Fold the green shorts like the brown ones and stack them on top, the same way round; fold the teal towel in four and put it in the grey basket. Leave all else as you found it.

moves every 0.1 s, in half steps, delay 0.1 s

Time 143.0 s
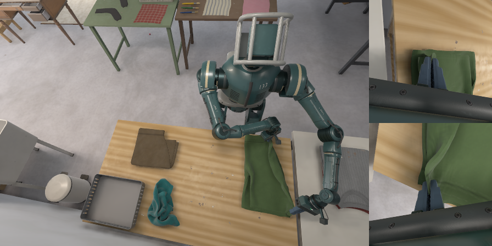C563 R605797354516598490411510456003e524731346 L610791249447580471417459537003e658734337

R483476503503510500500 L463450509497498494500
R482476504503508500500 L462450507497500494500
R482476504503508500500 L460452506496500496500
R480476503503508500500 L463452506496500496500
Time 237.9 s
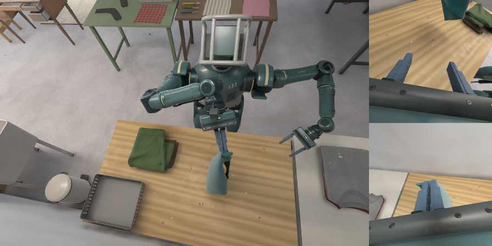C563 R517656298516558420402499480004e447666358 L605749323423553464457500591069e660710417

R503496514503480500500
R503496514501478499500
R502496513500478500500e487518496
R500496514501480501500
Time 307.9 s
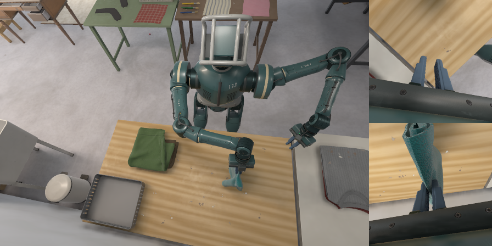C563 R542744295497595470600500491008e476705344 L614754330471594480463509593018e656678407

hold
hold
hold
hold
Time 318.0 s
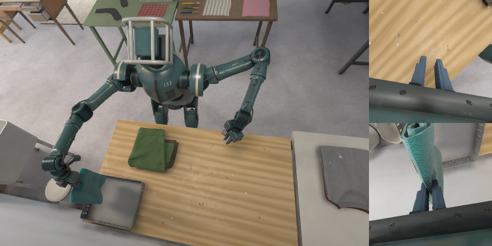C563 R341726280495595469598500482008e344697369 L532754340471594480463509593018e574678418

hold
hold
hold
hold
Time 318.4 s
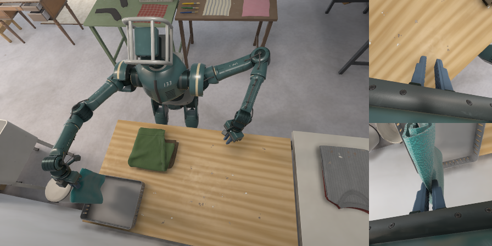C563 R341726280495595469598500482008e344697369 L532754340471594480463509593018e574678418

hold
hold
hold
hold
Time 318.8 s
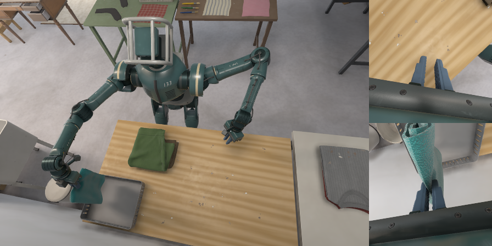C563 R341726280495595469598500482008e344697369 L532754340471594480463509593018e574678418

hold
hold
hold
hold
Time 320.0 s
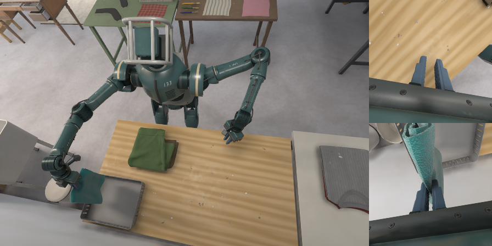C563 R341726280495595469598500482008e344697369 L532754340471594480463509593018e574678418

hold
hold
hold
hold
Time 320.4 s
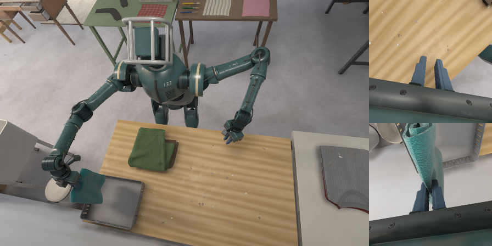C563 R341726280495595469598500482008e344697369 L532754340471594480463509593018e574678418

hold
hold
hold
R492500500
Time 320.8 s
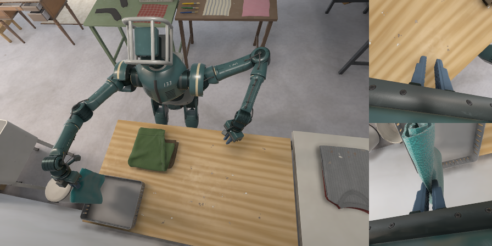C563 R341726280495595469598500482008e344697369 L532754340471594480463509593018e574678418

R480500500500502503500
R470500502500502506500
R463500500499502507500
R455500501499504507500
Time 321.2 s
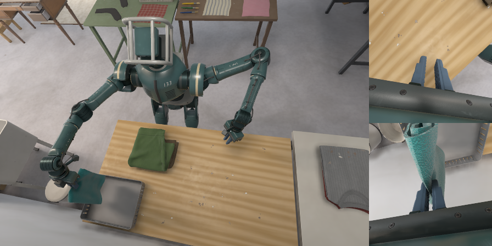C563 R338726280493595469598501481008e343696369 L532754340471594480463509593018e574678418

R451502502497504509500
R449504501497502509500
R449506501499502510500
R451506502499504510500
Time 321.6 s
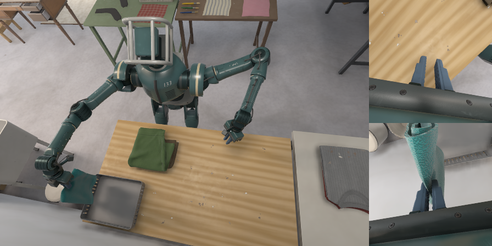C563 R326727280487594468598507479008e342696370 L532754340471594480463509593018e574678418

R452508503499504510500
R452512503499502510500
R452516503500502508500
R455522503499502507500
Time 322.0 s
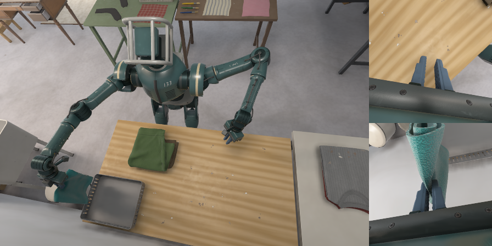C563 R316729281480592468596513477008e341697370 L532754340471594480463509593018e574678418

R460528503499502507500
R466534503499504507500
R477538500500504506500
R490544499
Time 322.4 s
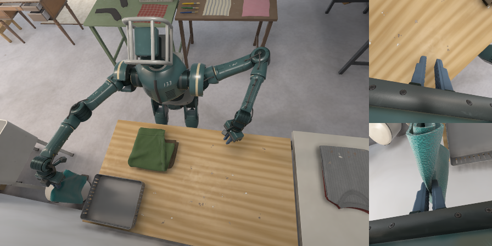C563 R307735282475591467595518476008e340699371 L531754340471594480463509593018e574678418

R499548499500500503500
R501548501
R503548500
R508544497
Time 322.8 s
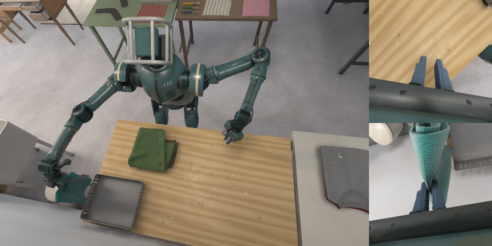C563 R305746281473591468595520475008e339704372 L532754340471594480463509593018e574678418

R516540496
R530530495501500501500
R540518494503502503500
R548510491
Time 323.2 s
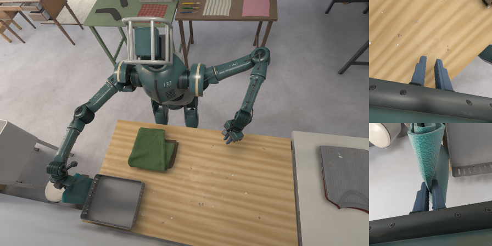C563 R309755281473591468595520475008e339709372 L532754340471594480463509593018e574678418

R548508491
R544508492500502503500
R544510492501502504500
R547514492
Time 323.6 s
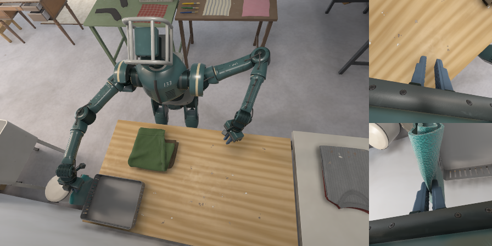C563 R319757279471591469594522474008e340710371 L532754340471594480463509593018e574678418

R545518491501500504500
R541520492501502504500
R542522494500502506500
R541524495501502507500
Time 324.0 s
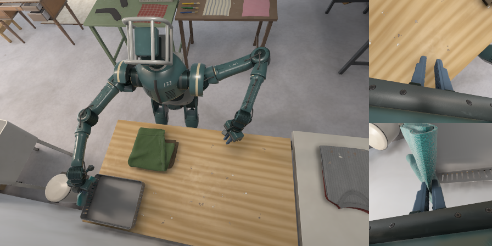C563 R329760277468590471593524474008e344712368 L532754340471594480463509593018e574678418

R538524493501502507500
R535524493501504504500
R531522494501502504500
R523516497
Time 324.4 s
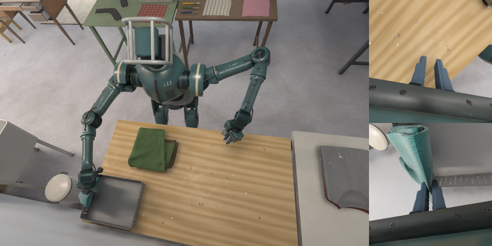C563 R337766275464589472592529472008e349714365 L532754340471594480463509593018e574678418

R517512497500502503500
R508506500
hold
hold
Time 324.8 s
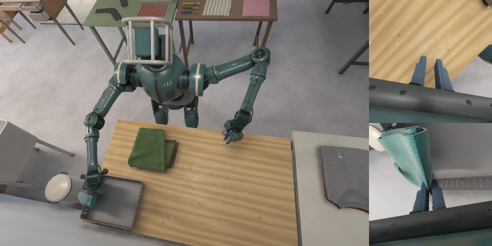C563 R341769275462588473591530472008e351715364 L532754340471594480463509593018e574678418

hold
hold
hold
hold
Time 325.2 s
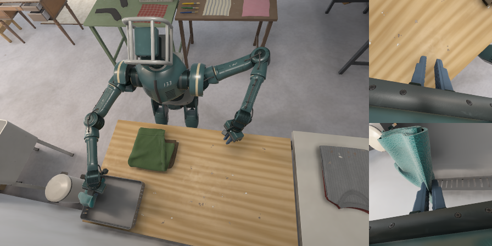C563 R341769275462588473591530472008e351715364 L532754340471594480463509593018e574678418

hold
hold
R504504499
R508508497
R514514497
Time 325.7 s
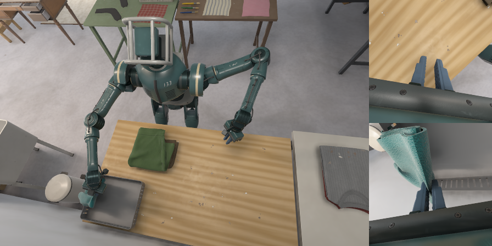C563 R342769274462588473591530472008e351715364 L532754340471594480463509593018e574678418

R517516497
R520520497500500503500
R523522497
R525522497500502503500
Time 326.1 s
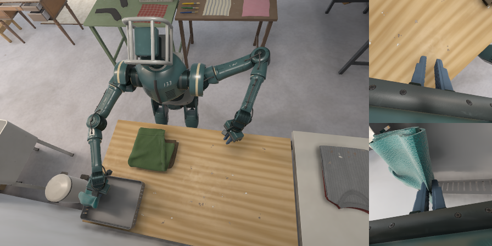C563 R345773274461588473591531472008e354717363 L532754340471594480463509593018e574678418

R524520495
R524522495
R523522497
R524522495500500503500
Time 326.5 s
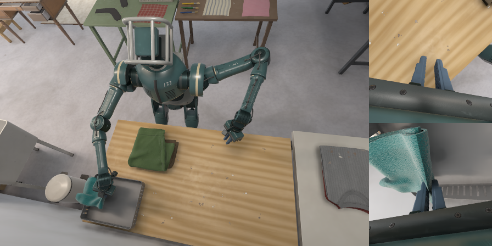C563 R351778273460588473590532471008e359719361 L532754340471594480463509593018e574678418

R524520495
R525520497
R525520497
R525522497497500500500
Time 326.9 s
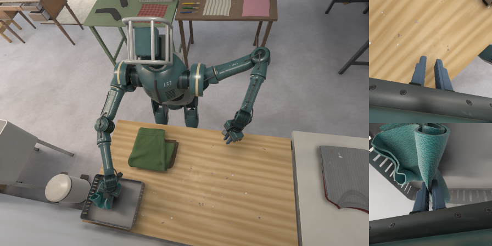C563 R356783272460587473590533471007e364722360 L532754340471594480463509593018e574678418

R527522495
R525520494499500499500
R525518494
R523518497499500499500
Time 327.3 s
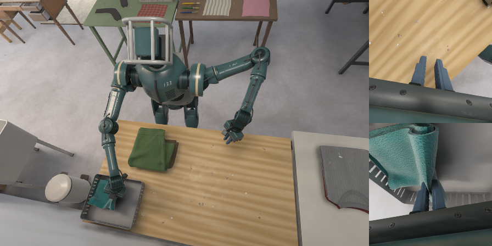C563 R362788271460587472590532471007e369724359 L532754340471594480463509593018e574678418

R523516497499498499500
R517512497
R513508498499500499500
R506504500
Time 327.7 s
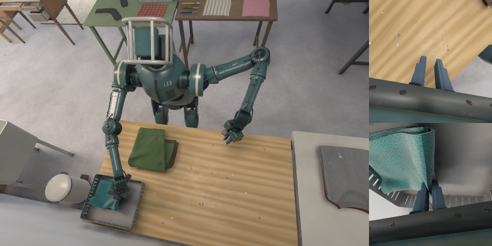C563 R366791270462588471591531472007e373726358 L531754340471594480463509593018e574678418

hold
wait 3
R501500499
R504502499500500497500
R510504498
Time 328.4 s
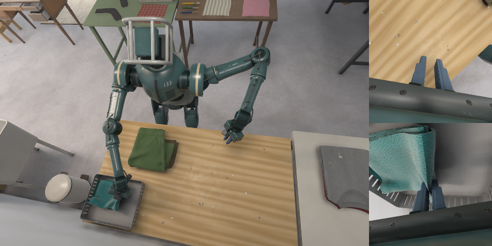C563 R367791270462588471591530471007e374726358 L532754340471594480463509593018e574678418

R513506498500498497500
R513506498499498496500
R510506498499498496500
R510506498
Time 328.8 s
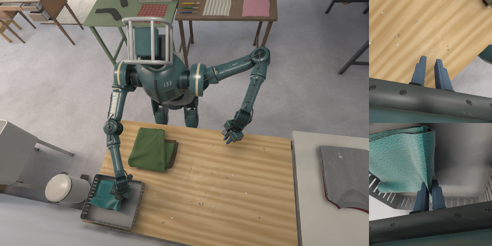C563 R369792270465589470592527472007e374727358 L532754340471594480463509593018e574678418

R513506498499498496500
R511506497
R508506497499500496500
R513506498500498494500
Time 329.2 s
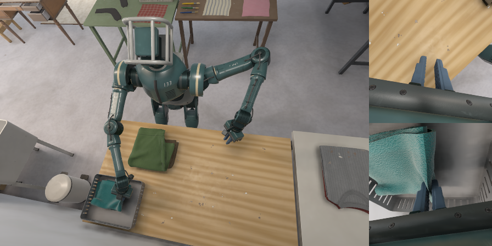C563 R371794269467589469593525473007e375727358 L532754340471594480463509593018e574678418

R510506498500498494500
R510506498499498496500
R511506497499498496500
R511506497500498494500
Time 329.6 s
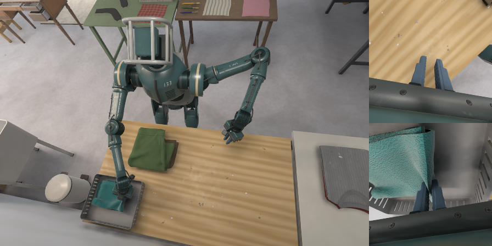C563 R374795269470590468594522474007e376728358 L532754340471594480463509593018e574678418

R511506497499498493500
R511506497499498493500
R510508498499498493500
R511508500499496493500
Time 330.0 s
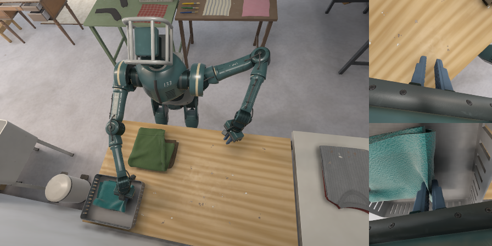C563 R376797268474591467595518475007e377728358 L532754340471594480463509593018e574678418

R508508500499496493500
R510508498500496492500
R510508498500498492500
R511508500499498493500
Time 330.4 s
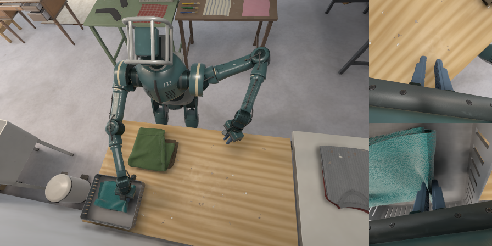C563 R378798268480592466597513478007e376729359 L532754340471594480463509593018e574678418

R507504499499498496500
hold
hold
hold
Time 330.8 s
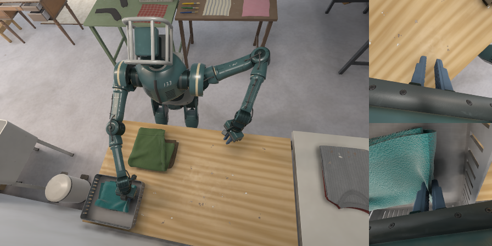C563 R380799268483592465597510479007e376730359 L532754340471594480463509593018e574678418

R506502500500500500513
R513504498500500500524
R514506497
R513506498500500500516
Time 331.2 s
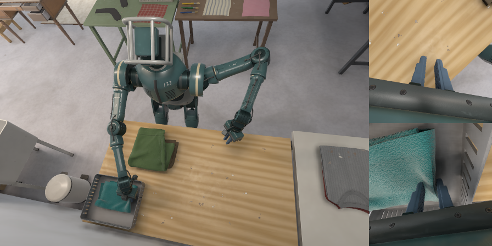C563 R381800268483592465597510479028e378730359 L532754340471594480463509593018e574678418

R513504498
R511500497
hold
hold
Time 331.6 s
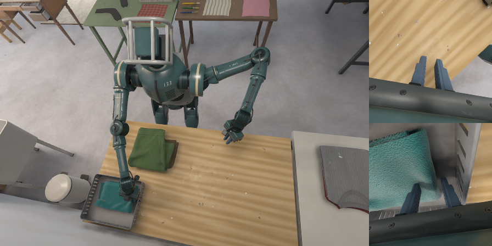C563 R384801267483592465597510479040e382730358 L532754340471594480463509593018e574678418

hold
R501492501
R504480501
R503468503500498497500
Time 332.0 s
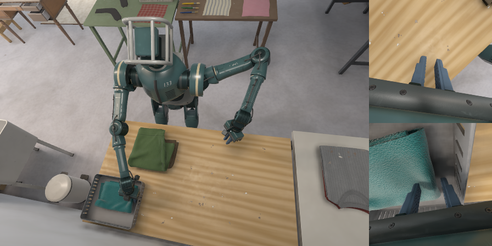C563 R384799267483592465597510479040e381730358 L532754340471594480463509593018e574678418

R501458504500498497503
R501450504
R500446503501500499508
R494444503
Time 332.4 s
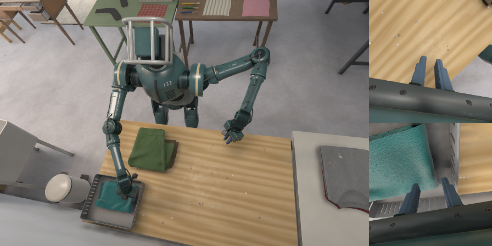C563 R385791268484592465597509479043e373727358 L531754340471594480463509593018e574678418

R492446503501500499507
R487446504
R484448504501500499507
R483448503
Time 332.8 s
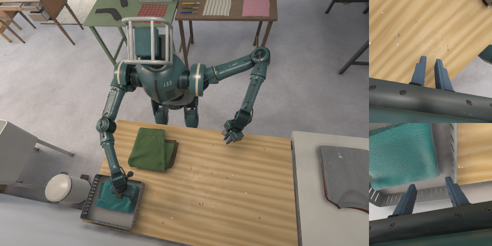C563 R382777269485593465598508480060e366721359 L532754340471594480463509593018e574678418

R483448503503500500508
R482448504
R477448503501500501509
R477450503
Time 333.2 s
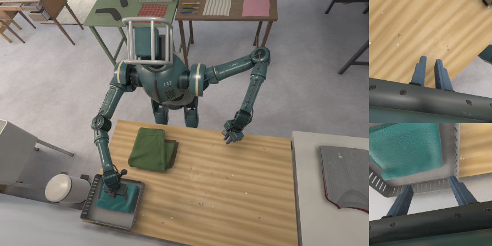C563 R378765270485593467598508480076e362716359 L532754340471594480463509593018e574678418

R475452503501500499507
R475456503
R477460503501500499503
R483470503
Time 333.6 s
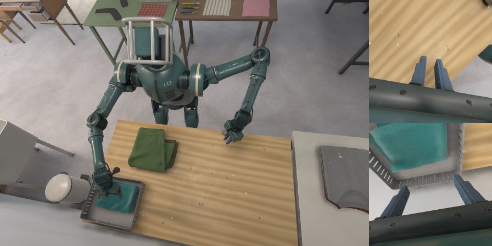C563 R373755270486593467598507480090e358711360 L532754340471594480463509593018e574678418

R486478503
R493490501501500501500
hold
hold
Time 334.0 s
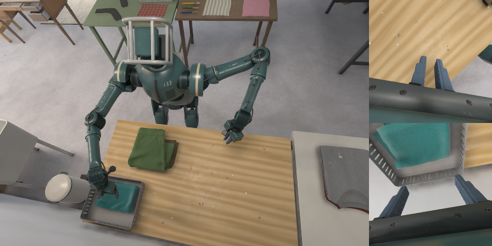C563 R371751271486594468598508480090e357708361 L532754340471594480463509593018e574678418

hold
R499500507496502501500
R496498518493502501500
R492498528489500503500
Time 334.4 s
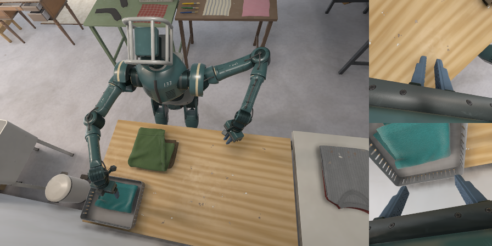C563 R371751272485593466597508479090e356708361 L532754340471594480463509593018e574678418

R491498538487500504500
R491498544484502504500
R488496547483502506500
R488496550483502506500
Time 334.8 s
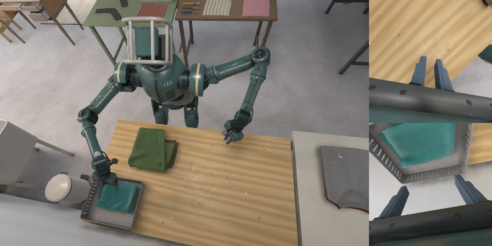C563 R368750280481588456597509477090e343710369 L532754340471594480463509593018e574678418

R489496548484502504500
R492496545484500504500
R491496541486500506500
R492496531489502503500
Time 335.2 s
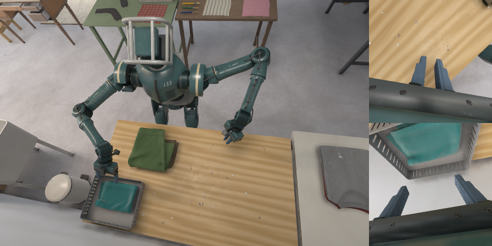C563 R366749291477581446596511475090e332712378 L532754340471594480463509593018e574678418

R496498521493502501500
R499500510
R500500503
hold
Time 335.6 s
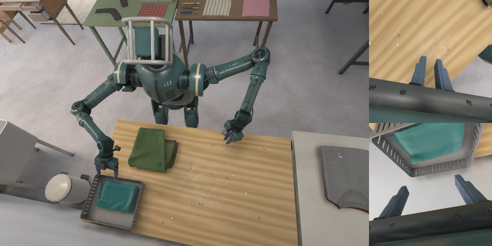C563 R365749295475578442596511474090e328713383 L532754340471594480463509593018e574678418

hold
R497498511 L500500500500500500503
R493496524501498499500 L500498500500500500509
R491492538503498497500 L500496503
R489490548504498496500 L500496503500500500508
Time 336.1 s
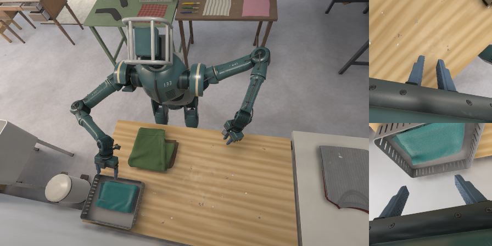C563 R365748297476578443596510474090e327712385 L532754340471594480463509593027e574678418

R488490558506498497500 L500496503
R487490562506498497500 L501496501500500500507
R487488565507498496500 L500494503
R487488565507498496500 L500494503500500500508
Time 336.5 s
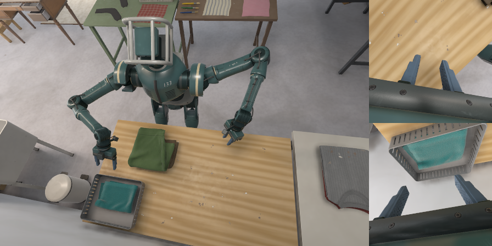C563 R362746310479581445597509476090e321711393 L532753341471594480463509593042e574678419

R487488565507498496500 L500496503
R488488564507498496500 L501496501500500500507
R488488564507498496500 L501496501
R487488565507498496500 L500494503500500500508
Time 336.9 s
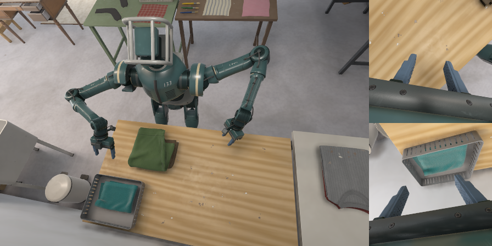C563 R359743324483584448597507478090e316709405 L532752341471594480463509593057e574677419

R485488567507498496500 L500494503
R487488565506498494500 L500496503500500500508
R488488564506498494500 L500496503
R488488564507498496500 L500496503500500500507
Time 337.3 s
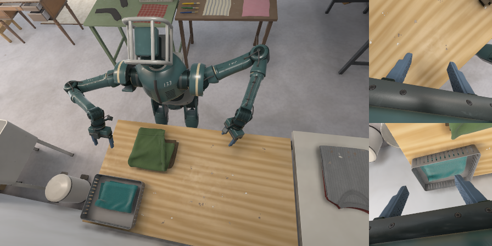C563 R356741339487587452598504480090e312707418 L532751342471594480463509593073e573677420

R487488565507498496500 L500496503
R487488565507498496500 L500496503500500500507
R488490561506498497500 L500496503
R491492552506498497500 L501496501
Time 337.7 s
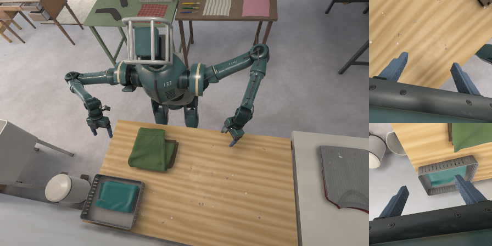C563 R354738353491589455598501482090e311705434 L532750342471594480463509593088e573676421

R492494540 L500496500500500500503
R493494527503500497500 L500498500
R497496514
hold
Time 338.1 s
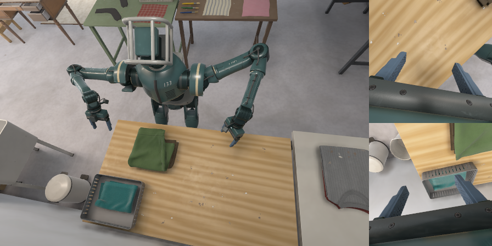C563 R352736362493590458599500483090e312703445 L532749343471594480463509593091e573676422

L500500500
hold
hold
hold
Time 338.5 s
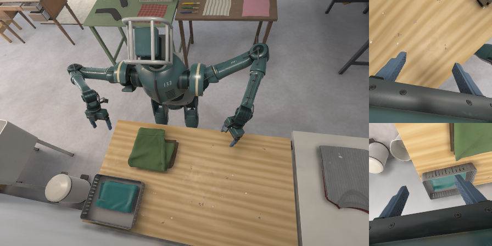C563 R352736363493590458599500483090e312703445 L532749343471594480463509593091e573676422

hold
hold
hold
hold
